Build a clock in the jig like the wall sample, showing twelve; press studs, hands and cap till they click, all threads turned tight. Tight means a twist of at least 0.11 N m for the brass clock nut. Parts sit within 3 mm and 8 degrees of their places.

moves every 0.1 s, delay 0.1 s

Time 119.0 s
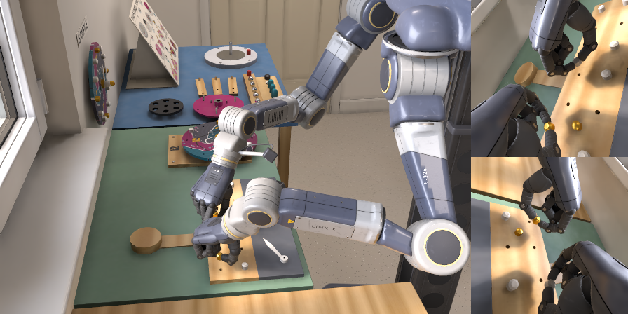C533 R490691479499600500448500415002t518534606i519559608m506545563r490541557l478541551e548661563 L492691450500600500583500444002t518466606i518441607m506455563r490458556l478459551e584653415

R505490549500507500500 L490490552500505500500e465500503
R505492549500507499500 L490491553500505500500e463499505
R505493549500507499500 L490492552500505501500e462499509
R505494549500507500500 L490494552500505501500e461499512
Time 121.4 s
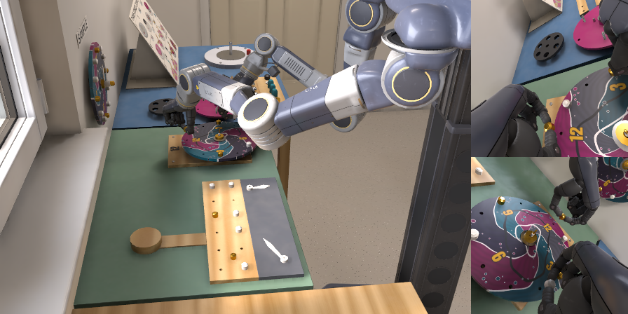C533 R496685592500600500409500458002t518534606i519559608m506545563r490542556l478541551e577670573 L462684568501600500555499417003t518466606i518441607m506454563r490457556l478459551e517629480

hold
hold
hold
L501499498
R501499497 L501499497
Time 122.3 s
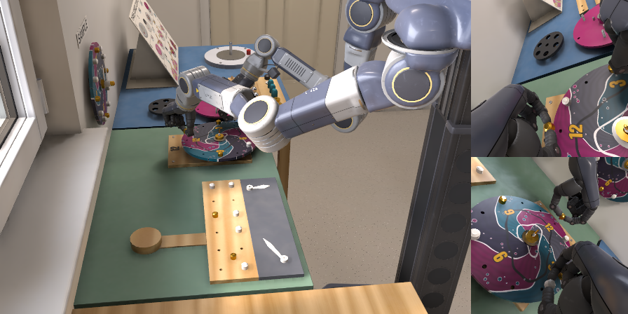C533 R496685591500600500409500458002t518534606i519559608m506545563r490542556l478541551e578670573 L462685567500600500555500417003t518466606i518441607m506454563r490457556l478459551e517630479

R499503500 L502505499
R499508501 L503510500
R499510501 L502511500
R500509500 L501509499
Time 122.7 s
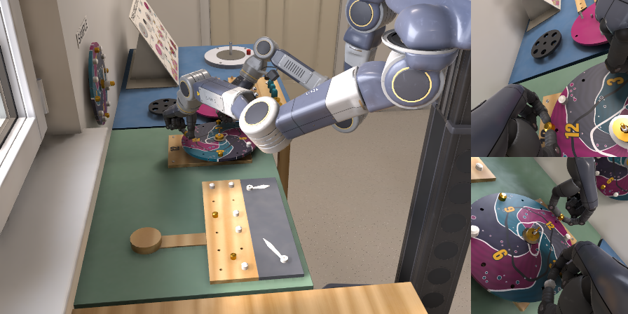C533 R495688592500600500409500458002t518534606i519559608m506545563r490542556l478541551e578670573 L462688568500600500555500417003t518466606i518441607m506454563r490457556l478459551e518631480

R501507499 L501507499
R501505499 L502505499
R501502499 L501502499
hold
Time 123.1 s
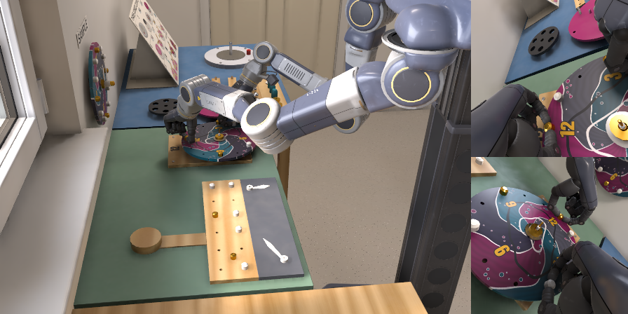C533 R495691592500600500409500458003t518534606i519558607m506545563r490542556l478541551e579670572 L462691568500600500555500417003t518466606i518441607m506454563r490457556l478459551e519632481

hold
Rt501504499i500496498r500501499 Lt501496499i501504498
Rt500501499i500499499r500501500 Lt500499499i500502499
Rt500499500i500501500r500499500 Lt500501500i500499500
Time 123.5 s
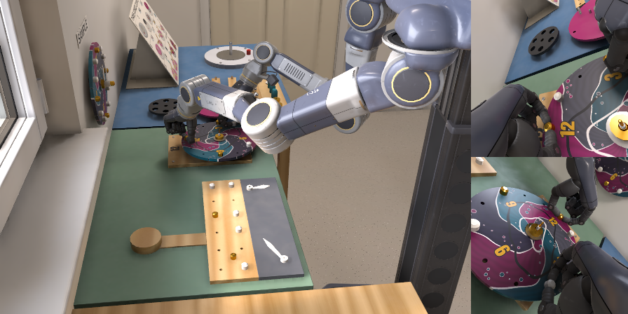C533 R495691592500600500409500458003t518534606i518558607m506545563r490543556l478541551e579670572 L462691568500600500555500417003t518466606i518442607m506454563r490457556l478459551e519631481

Rt500498500i500502500r500499500 Lt500502500i500498500
Rt500497500i500503500 Lt500503500i500497500
hold
R501498499t500496500i500504500 L501498499t499504500i499496500
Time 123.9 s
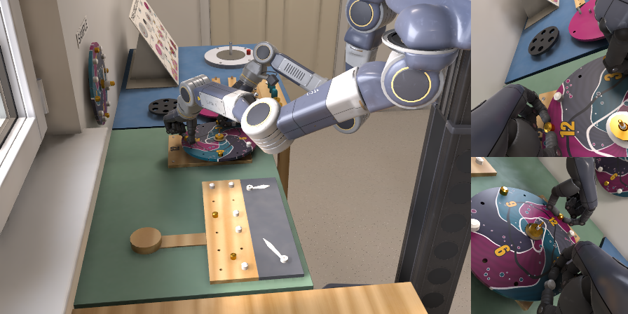C533 R495691592500600500409500458007t518531606i518562607m506545563r490542556l478541551e579670572 L462691568500600500555500417007t518469606i518439607m506454563r490457556l478459551e519632481

R501493499i500504500m500499505r500499502l500500503 L501493499t500503500i499496500m500501505r500502504l500500503
R501486499i499503500m500498507r500499506l500499503 L502487497m500502507r500501504l500501503
R501479499i499502500m500499508r500499505l501498506 L504483490500498500500i500498500m500502507r500502507l501502506e493497485
R501476496m500500506 L507483479500495500500m500500506r500501504
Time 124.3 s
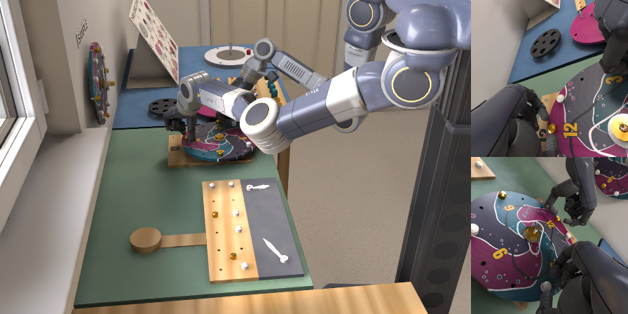C533 R495686592500600500409500458011t518528606i518565607m506543570r490540561l478540555e577670573 L463686566500600500556500417011t518472606i517435607m506457569r490459560l478460555e517631478

R499481480500497500500m500501504r500500502l500500503 L511488464500491500500m500500505r500500503l500500503
R496490463500495500500r500500502l500500502 L516494452500488500500r500500502l500500502
R495496455500494500500r500500502l500500502 L517498447500487500500r500500502l500500502
R496498454500494500500m500500501r500500502 L517499447500486499500r500500502e516520455
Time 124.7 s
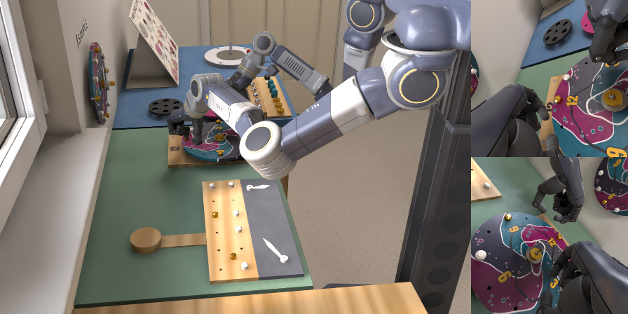C533 R494680578500600500412500452012t518528606i517566608m506544573r490540564l479539559e577670573 L469683548499600500569501427012t518472606i518434607m506457574r490459564l478461559e520638458

R496499454500493500500r500500502 L517500448500486499500r500500502e520518458
R495500454500493501500r500500502 L518500447499487499500r500501501e525519461
R496501455500494500500 L518501447499487499500e529520465
R496501455499494500500 L517501447499486500500e532519468
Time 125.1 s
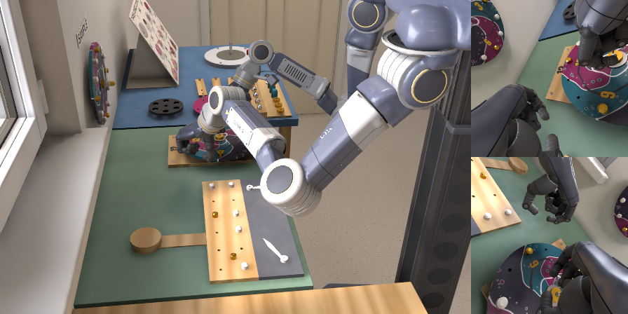C533 R493681559500600501417500444012t518528606i517566608m506543574r490540566l479539559e577670572 L477683526500600501582501443012t518472606i518434607m506457574r490460566l479461559e532647441

R495501455499493500500 L517501447499486500500e536518471
R495501454500493501500 L517501447499487499500e539517474
R496501455500494501500 L517502447499487499500e542515477
R496501455500494500500 L517502447499487499500e545513481
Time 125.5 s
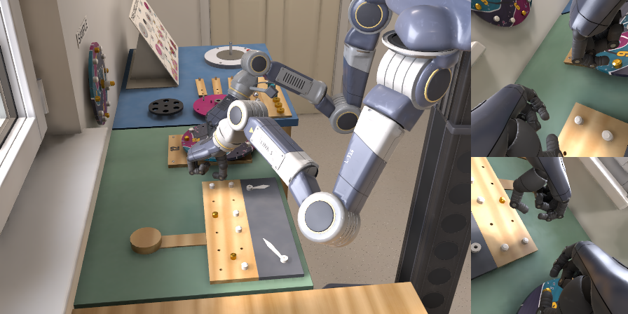C533 R491681539500600500423500436012t518528606i517566608m506543574r490540566l479539559e574670572 L485683503500600501592501461012t518472606i518434607m506457574r490460566l479461559e550655429

R495502455500493500500 L517502447499487499500e547511484
R495503455499493500500e480496503 L517503447499487499500e548508486
R496503456499494501500e479495502 L517504448499487500500e547504487
R496503456500494501500 L517504448499487499500e545499486
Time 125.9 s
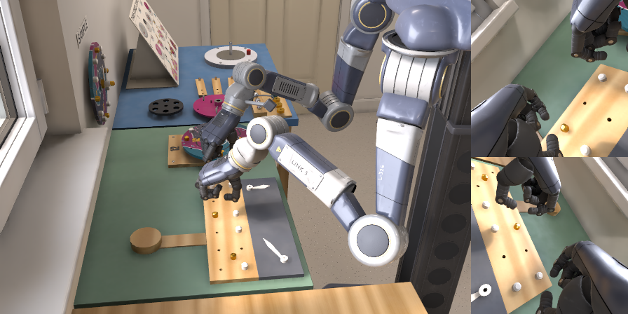C533 R489683519500600500430500429012t518528606i517566608m506543574r490540566l479539559e565668573 L493684481499600501598501481012t518472606i518434607m506457574r490460566l479461559e572659424

R496504455500493500500 L517503447499487499500e542494484
R495504455499493500500 L517504447499487499500e539487480
R495506456499494500500 L517505448499486499500e533475469
R496507458499494501500 L517505450499487500500e527463462
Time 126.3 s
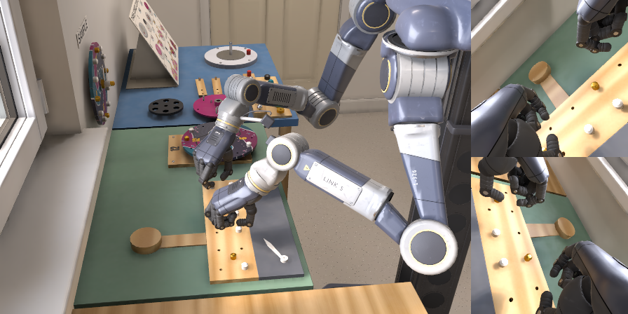C533 R488685499500600501437501422012t518528606i517566608m506543574r490540566l479539559e553664570 L500685458500600501600500501012t518472606i518434607m506457574r490460566l479461559e590652415

R497509467499495501500 L515507457499489500500e521462465
R498510477500497501500 L512508467500491499500e514467474
R500510489 L506509483e505479484
R501509498499499500500 L502509496e499490492
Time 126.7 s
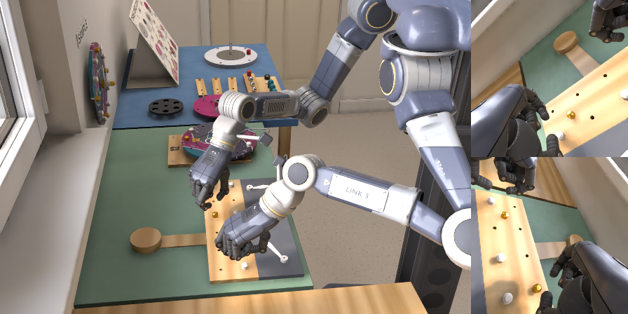C533 R487689488499600501442500419012t518528606i517566608m506543574r490540566l479539559e549662566 L505689444500600500599500514012t518472606i518434607m506457574r490460566l479461559e597641404

R501506501 L501506501e497497497
L501501501e499499499
Le499500500
hold
hold
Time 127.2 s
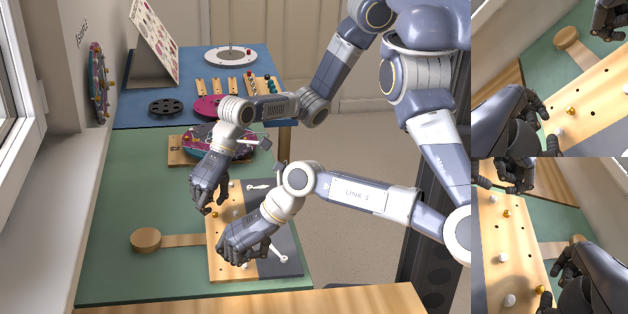C533 R487691487500600500442500419012t518528606i517566608m506543574r490540566l479539559e549662566 L506691444501600500599499514012t518472606i518434607m506457574r490460566l479461559e597638402

hold
R501500503 L500499502
L500499503
R501499502
hold
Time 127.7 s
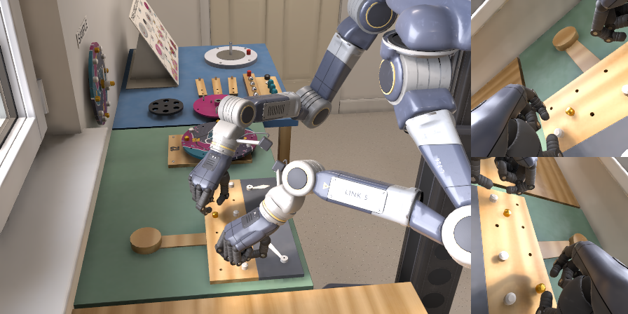C533 R487691488500600500442500418012t518528606i517566608m506543574r490540566l479539559e550662566 L505691444501600500599499514012t518472606i518434607m506457574r490460566l479461559e596638403

hold
hold
R501505501t500501500i500499500 L502505500t500499500i500501500e500499499
R502510501t500504499i501496499m500500498r500500498l500500499 L503511500499500501500t500496499i500503499m500500498r500500499l500500499e500497497
R502512501t500501500i500499500m500500501r499500500l500499500 L503513500t500499500i500501500m499500500r500499500l501500500e499496497
